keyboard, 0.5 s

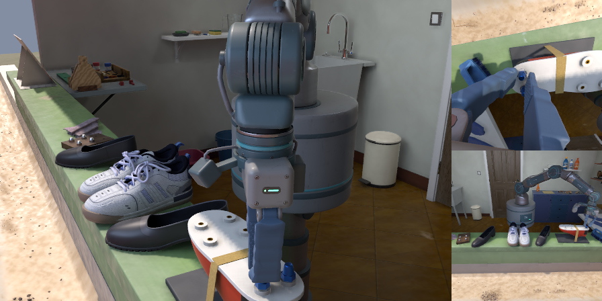R 41 310 476, 0 100 1, -5 -1 100, 19. Base. Camera 470, 0 33 95, 100 1 0

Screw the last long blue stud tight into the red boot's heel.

> a6 f15 s4 q42
